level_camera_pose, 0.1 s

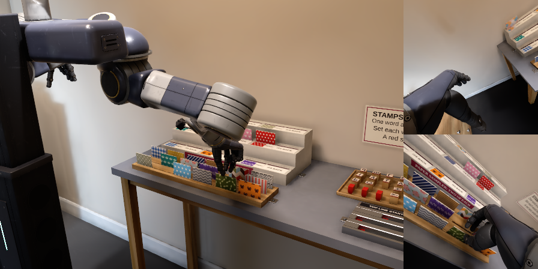R 50 506 1096, 4 100 5, 60 -6 80, 12, tips 15 33 124, 24 60 126, 6 61 125, -10 40 66, -21 39 59. L -537 269 1431, 0 100 0, -48 0 -88, 96, tips 15 12 123, 21 -106 124, 4 -106 125, -13 -107 122, -28 -104 102. Base. Camera 589, -2 33 94, 100 5 0
R512626524504600505560494580012t500500500i500500500m500500500r500500500l500500500 L366567608500600500452500412096t500500500i500500500m500500500r500500500l500500500 B500500500

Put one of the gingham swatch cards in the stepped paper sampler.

R512628524504600505560494579013r500500499l500500499
